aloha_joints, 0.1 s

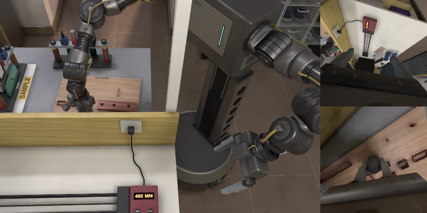R joints 82 15 -119 61 -58 8 -71, 610 -219 45, 0 0 -100, 51 -86 0, 36. L joints 150 74 -124 108 -71 22 95, 499 454 468, 47 -33 -82, 57 82 0, 110. Torso joints 827. Base. Camera 867 605 1226, -38 -44 -81, -79 61 4
[2.613, 1.291, -2.172, 1.883, -1.248, 0.386, 1.653, 1.00, 1.433, 0.270, -2.081, 1.067, -1.017, 0.133, -1.241, 0.32, 0.827, 0.000, 0.000, 0.000]

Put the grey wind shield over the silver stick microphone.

[2.615, 1.290, -2.170, 1.886, -1.250, 0.386, 1.656, 1.00, 1.526, 0.365, -2.078, 1.229, -1.061, 0.131, -1.176, 0.29, 0.826, 0.000, 0.000, 0.000]
